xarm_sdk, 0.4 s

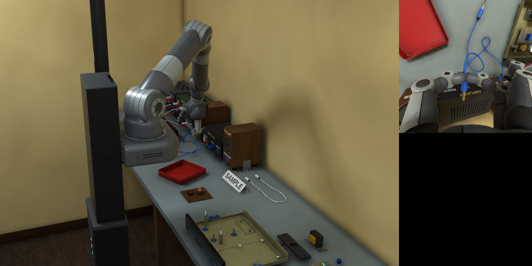R 408 565 963, -4 29 -96, -10 95 29, 0, tips 0 -12 158, 30 95 176, 0 8 160, -30 95 176. Base. Camera -289 -1683 1860, 29 89 -36, 95 -31 0
arm.set_servo_cartesian([408.3, 565.3, 963.2, 162.9, -0.6, -174.0])
arm.set_gripper_position(0)
arm.move_thumb(0.0, -12.3, 157.7)
arm.move_index(30.3, 94.6, 176.1)
arm.move_middle(0.0, 8.4, 160.0)
arm.move_ring(-30.3, 94.6, 176.3)
base.move(0.0, 0.0, 0.0)

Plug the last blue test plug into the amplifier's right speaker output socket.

arm.set_servo_cartesian([444.9, 547.6, 866.7, 162.2, -0.1, -173.9])
arm.move_thumb(0.0, -5.4, 153.6)
arm.move_index(30.3, 94.1, 175.8)
arm.move_middle(0.0, -2.6, 153.0)
arm.move_ring(-30.3, 95.3, 176.2)
base.move(0.2, 0.0, 0.0)
